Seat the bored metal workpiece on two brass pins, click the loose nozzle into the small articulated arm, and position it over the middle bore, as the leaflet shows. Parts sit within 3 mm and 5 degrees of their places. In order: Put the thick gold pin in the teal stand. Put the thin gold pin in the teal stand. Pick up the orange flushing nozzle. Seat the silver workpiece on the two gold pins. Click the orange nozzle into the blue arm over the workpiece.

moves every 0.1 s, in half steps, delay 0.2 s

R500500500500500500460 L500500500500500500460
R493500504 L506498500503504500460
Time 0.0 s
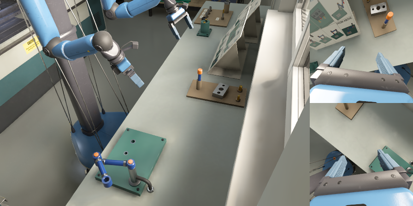C542 R472659465544589514544492410094e380631495 L532659565544588483427524435094e432631591

R481500506 L513496502506510498460
R459500514 L527490503513520497460
R437498526 L543484507520534496473
R424500529 L555482508524544495500
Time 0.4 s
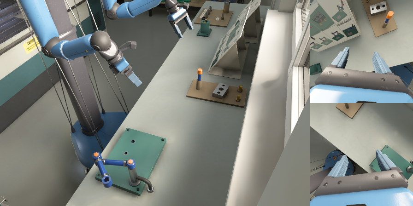C542 R469659466544589514544492410077e378631496 L535658566543589484424527440064e434631590

R422500529 L562482510527548492500
R436500524 L565480510529550493500
R459500517 L563478508529550493500
R480500507 L563480508529552493500
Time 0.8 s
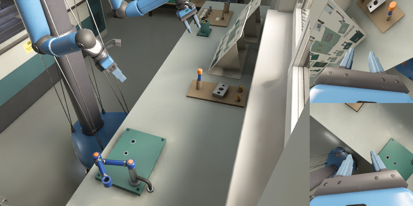C542 R452659472544589514544492410054e364631505 L547654568543589487411539476044e446629588

L563482508529552496500
R500502500 L566480509529552496500
L563480508527552495500
L562478510527552495500
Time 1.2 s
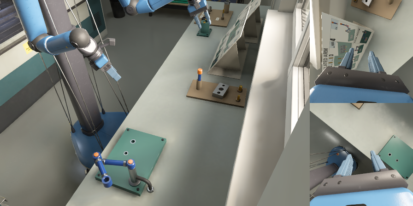C542 R448659474544589514544492410054e359630508 L562650570541591490412542521044e461625586

L562478510527552495500
L560478508526552496500
L562480507527552498500
L563480508527552498500
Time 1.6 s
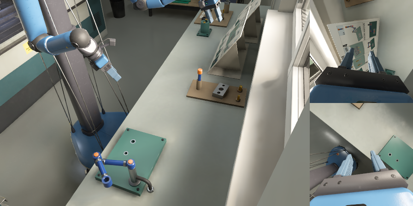C542 R448659474544589514544492410054e359630508 L576646572540591492431536562044e475618585

L563480508527554498500
L560480508526554499500
L560480508526552499500
L558480508524550497500
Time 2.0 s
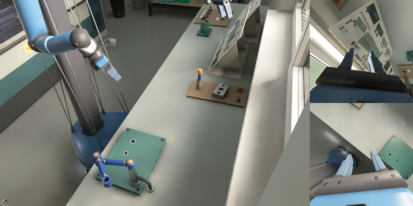C542 R448659474544589514544492410054e359630508 L590641574539592495463520591044e489608585

L555480508521548497500
L542484506516538500500
L527490503511524501500
L513494502507512499500
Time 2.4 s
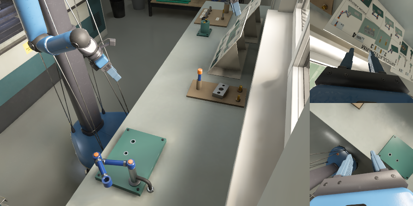C542 R448659474544589514544492410054e359630508 L603637576538593496500504600044e501595585

L504496502502504499500
L500498500
hold
hold
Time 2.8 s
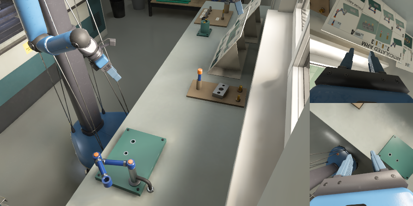C542 R448659474544589514544492410054e359630508 L606637576537593497509500600044e504590585

B500501495
B499503482
B498507466
B498510452
B498511442
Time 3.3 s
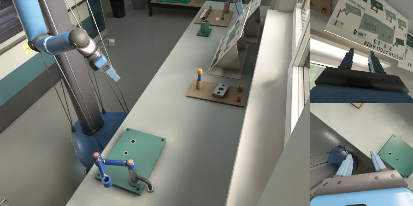C542 R447659473544589513541492409054e358630509 L606637571537593496511500599044e505590582

B498512437
B498512437
B498511441
B498509451
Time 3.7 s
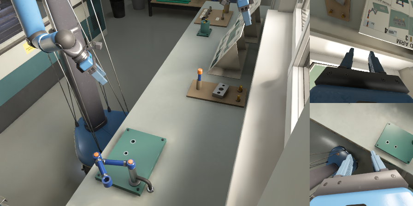C542 R433659468546589505525492404054e352630519 L607637537536593490528500596044e510590565

B498507465
B499504482
hold
hold
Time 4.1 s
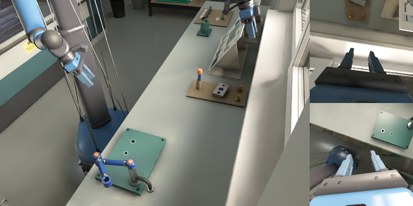C542 R421659465546589498511492401054e349630528 L603637508534593485542500591044e511590550

hold
hold
hold
R500504500 L500504500
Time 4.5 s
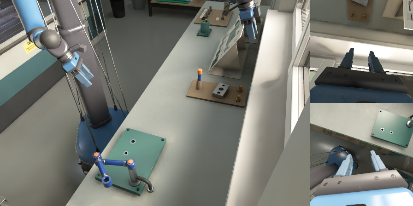C542 R420659465546589497510492401054e348630529 L603637506534593484542500591044e511590549

R500514500e500514500 L499514502e500514500
R499524502e500528500 L499524502e500528500
R499532502e500538500 L500532500e500536500
R500540500e500540500 L501538498e500540500
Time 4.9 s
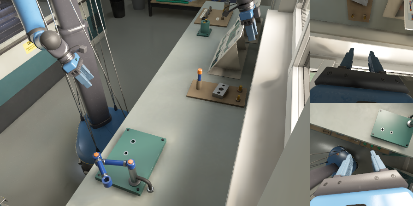C542 R420660465546589497510492401054e348631529 L603638506534593484542500591044e511591549

R500548500e499540502 L500548500e500542500
R500550500e498540504 L500552500e500542500
R500544500e499540502 L500544500e500542500
R500542500e500540500 L500540500e500542500
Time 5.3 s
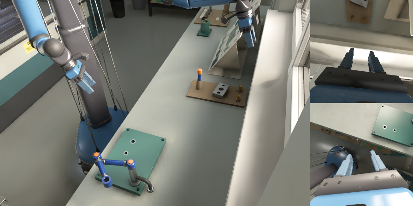C542 R420670465546589498510492401054e348639529 L603647506534593484542500591044e511600550

R500538500e500540500 L500538500e500540500
R500538500e500540500 L499538502e500540500
R500540500e500540500 L500538500e500540500
R498538499e500540500 L500538500e500540500
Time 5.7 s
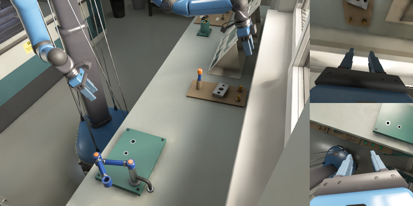C542 R420680465546589498510492401054e348649529 L603657506534593484542500591044e511609549

R498538499e500540500 L498540499e500540500
R500538500e500540500 L500538500e500540500
R499540502e500540500 L500540500e500540500
R500538500e500540500 L500538500e500540500
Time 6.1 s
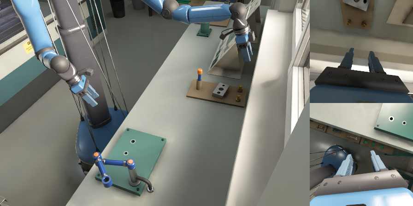C542 R420688465546589497510492401054e348657529 L603666506534593484542500591044e511618550

R500538500e500540500 L499538502e500540500
R500540500e500540500 L499540502e500540500
R500538500e500540500 L500538500e500540500
R500540500e500540500 L500538500e500540500
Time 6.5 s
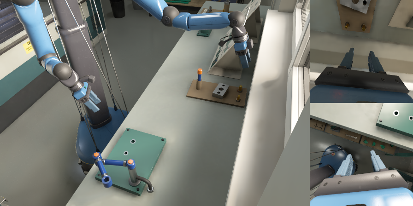C542 R420697465546589497510492401054e348666529 L603675506534593484542500591044e511627550

R500538500e500540500 L500538500e500540500
R499538502e500540500 L500540500e500540500
R500540500e500540500 L500540500e500540500
R500540500e500540500 L500538500e500540500
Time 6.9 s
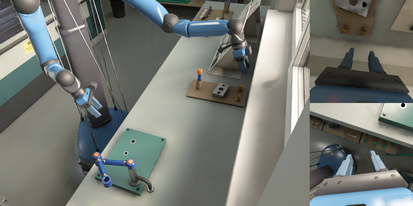C542 R420706465546589497510492401054e348675529 L603684506534593484542500591044e511636550

R500538500e500540500 L500536500e500540500
R500534500e500540500 L498534499e500540500
R500528500e501540498 L498528499e500538500
R500520500e501532498 L499520502e500530500
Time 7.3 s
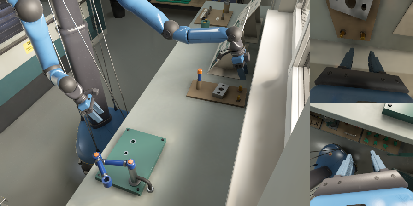C542 R420715465546589497510492401054e348685529 L603693506534593484542500591044e511645550

R499510502e501516498 L499510502e500514500
hold
L500500500
hold
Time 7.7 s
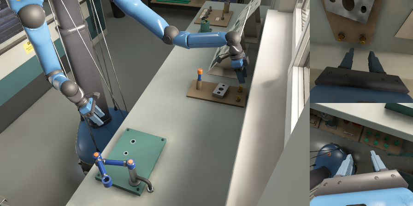C542 R420720465546589497510492401054e349691529 L603698506534593484542500591044e511652549

hold
L500510500
L497520501
L497534501499500497500
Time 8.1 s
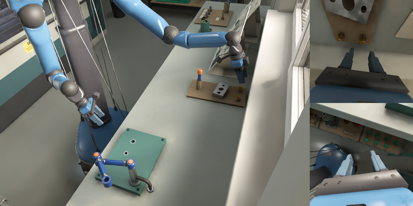C542 R420720465546589497510492401054e348691529 L603698506534593484542500591044e511651549

L500542500
L500540500
L500532500500500500460
L499524502500500500460
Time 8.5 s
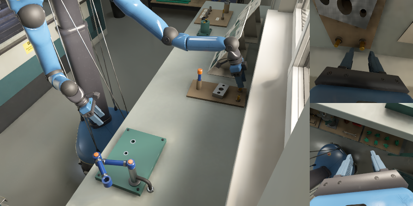C542 R420720465546589497510492401054e348691529 L603706506535592484542500591044e510653550

L500516500498500499460
L499510502500500500460
L499504502500500500472
L500500500
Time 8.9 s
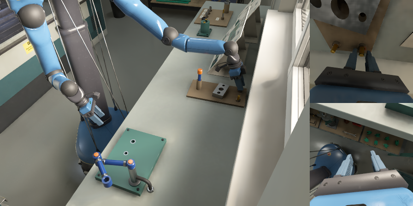C542 R420720465546589497510492401054e348691529 L603711506535592483542500591020e510653550

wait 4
L499500497
hold
hold
hold
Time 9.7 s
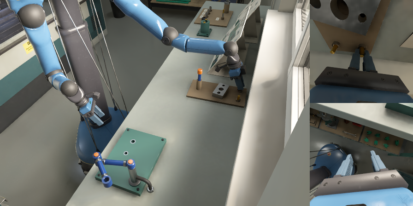C542 R420720465546589497510492401054e348691529 L603711506535592483542500591014e510653550

L500488500
L498472499
L488452493500502500500
R498500499 L472440485500506500500
L448442470502510501500
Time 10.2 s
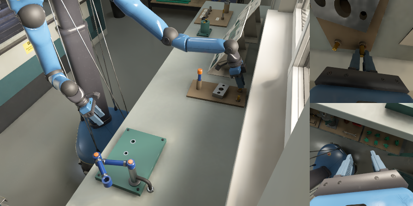C542 R420720465546589497510492401054e348691529 L603707506535592483543500590014e510654550

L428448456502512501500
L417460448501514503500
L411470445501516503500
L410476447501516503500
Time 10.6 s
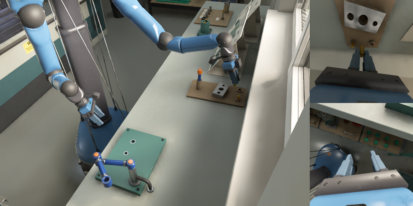C542 R420720465546589497510492401054e348691529 L590694498533592481550500587014e504659548

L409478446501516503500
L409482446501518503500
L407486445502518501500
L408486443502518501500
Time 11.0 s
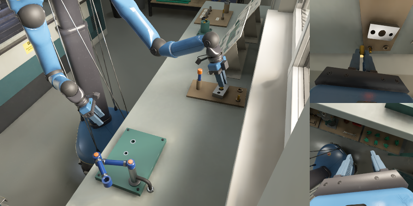C542 R420720465546589497510492401054e349691529 L570689486530593478560500580014e495665544

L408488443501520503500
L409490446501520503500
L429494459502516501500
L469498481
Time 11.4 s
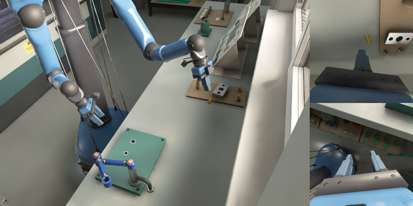C542 R420720465546589497510492401054e349691529 L550686474526593474571500570000e486669539

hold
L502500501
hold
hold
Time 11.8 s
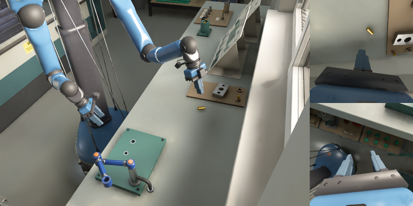C542 R420720465546589497510492401054e348691529 L543686470524593474575499567000e483670537

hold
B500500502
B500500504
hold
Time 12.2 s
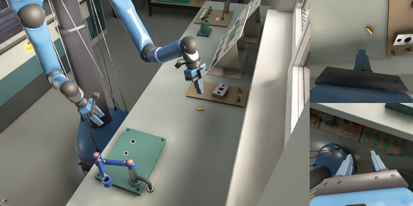C542 R420720465546589498510492401054e348691529 L543686470524594474575499567000e483670537

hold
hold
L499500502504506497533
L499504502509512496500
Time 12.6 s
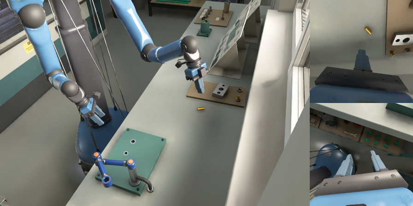C542 R421720465546589498510492401054e349691528 L544686471524594474574500567000e483670538

L498508504516522491500
L499510506526532487500
L498512508531538485500
L499512506531542485500
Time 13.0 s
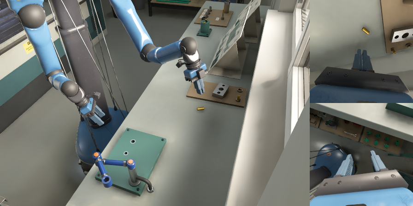C542 R421720465546589498510492401054e349691528 L544687471526594480582489556011e482669537

L499514506533544486500
L501512507535546487500
L499512506534546489500
L499512506532544488500
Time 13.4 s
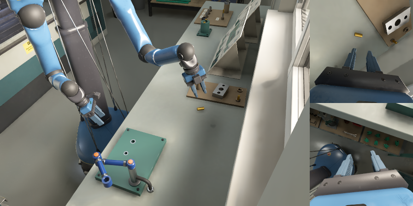C542 R421720465546589498510492401054e349691528 L544690473532595494593470521033e481668534

L499512506532544488500
L501510507532546488500
L502512505533546486500
L502512505533544486500
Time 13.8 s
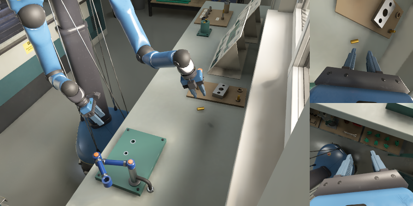C542 R421720465546589498510492401054e349691528 L544693474540591505590461480033e478668532

L503510504532544483500
L501510503532544483500
L503512504533542482500
L504510502534542480500
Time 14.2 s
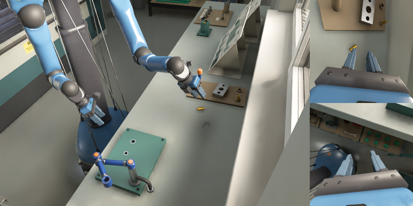C542 R421720465546589498510492401054e349691528 L544695475553584511571463441033e474671533

L503510504535540478500
L504510502536538476500
L504510502539534476500
L504510502539532476500
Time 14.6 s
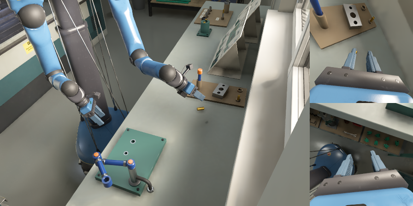C542 R421720465546589498510492401054e349691528 L545698476569571513543474414033e468675536

L504510500536528476500
L502512501532520479500
L500516500518512487500
L500522500505504496500
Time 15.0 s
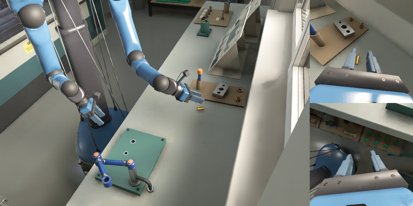C542 R421720465546589498510492401054e349691528 L546700476583553513518496402033e463679540

L502516501
hold
L500500500
hold
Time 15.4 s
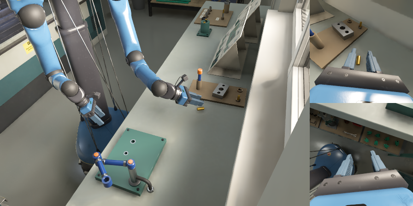C542 R421720465546589498510492401054e349691528 L546704476586549513515500401033e462680541

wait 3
L499500502
hold
hold
L502498501
hold
hold
B500500498
B500499496
hold
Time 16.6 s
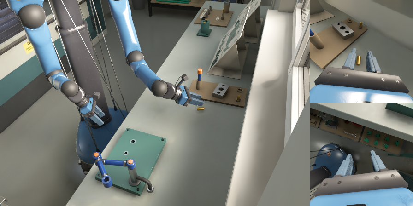C542 R421720465546589498510492401054e349691528 L546704476586550513515500401033e462680541

hold
hold
hold
hold
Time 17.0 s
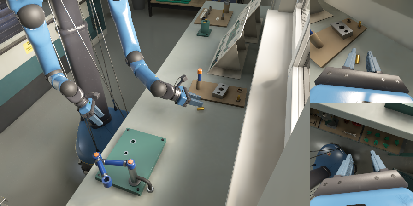C542 R420720465546589498510492401054e348691529 L545704475586550513514500401033e462680540

hold
hold
hold
hold
L501506503500500504500
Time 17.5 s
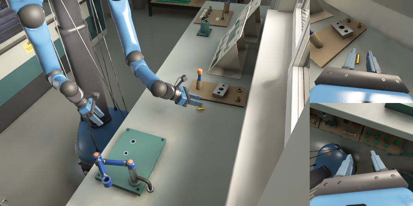C542 R420720465546589497510492401054e348691529 L545704475586550513514500401033e462680540

L503514506500500509500
L502524508499500515500
L501534507497500519500
L500538504497500514500
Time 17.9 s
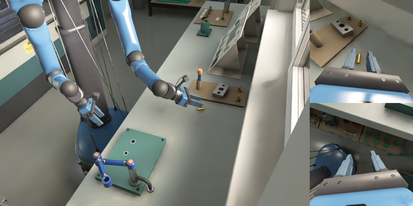C542 R420720465546589497510492401054e348691529 L546706476583554512514500401033e462680541

L499538502
L500530500
L500522500
L499512502
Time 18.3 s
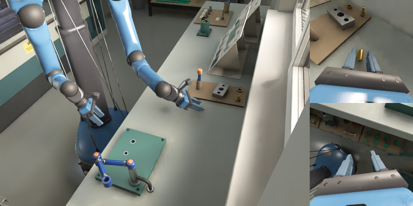C542 R420720465546589497510492401054e348691529 L546715477579561512515500401033e463680541

hold
hold
L500500500500500500467
hold
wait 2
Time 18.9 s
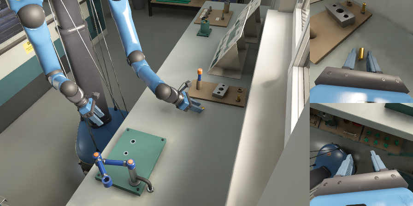C542 R420720465546589497510492401054e348691529 L546717477579561512515500401033e463680541

hold
hold
hold
hold
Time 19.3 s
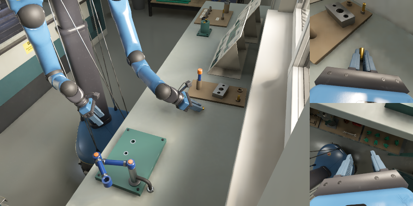C542 R420720465546589497510492401054e348691529 L546717477579561512515500401014e463680541

L500486500
L498470499499498502500
L492456498494488506500
L481448492487478511500
L461446479477470517500
L442448469469464524500
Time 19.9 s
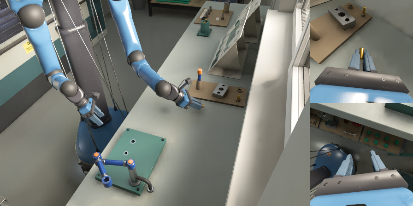C542 R420720465546589497510492401054e348691529 L545711477577563513518498402014e464679540

L428454461465466531500
L422460455461468534500
L423466454460470533500
L422470451459474534500
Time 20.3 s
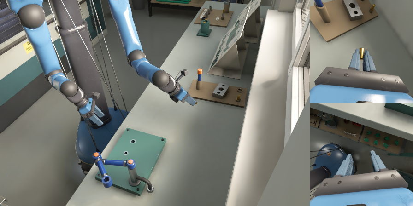C542 R420720465546589498510492401054e348691529 L533700470561578514543483411014e465674532

L418474449459476537500
L417474448459476537500
L417476448458476539500
L416480445460476540500
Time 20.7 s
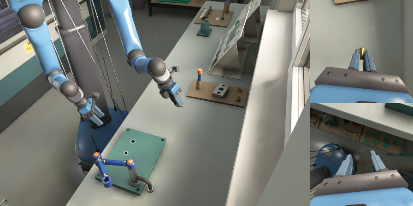C542 R420720465546589498510492401054e348691529 L516693459537593498566472430014e465671528

L412482443462476541500
L409484442463474539500
L405490440466470538500
L402496438467466536500
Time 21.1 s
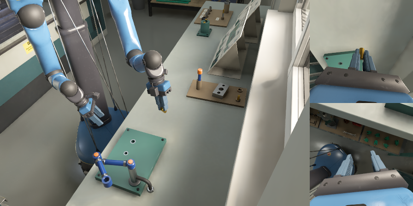C542 R420720465546589497510492401054e348691529 L497688447512596473585476453014e464671527

L404508439469462531500
L409522442472458526500
L425538453476456519500
L446550466481460510500
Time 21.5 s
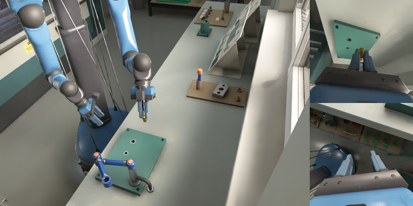C542 R420720465546589497510492401054e348691529 L476688433498587452598491481014e458674529

L469548481488472505500
L488538493493484501500
L498530499497492501500
L500524500
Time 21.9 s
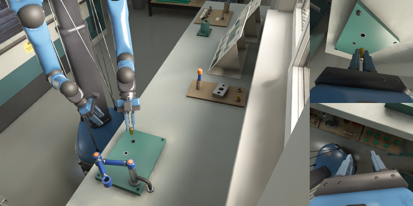C542 R420720465546589497510492401054e348691529 L464697425506580441600500510014e450678534

L500520500
L499518502
L499510502
L500504500498500499500
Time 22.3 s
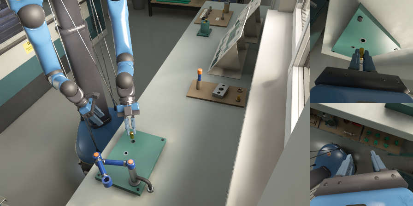C542 R420720465546589497510492401054e348691529 L464703425508580440599500513014e449679536

hold
hold
hold
L499508502
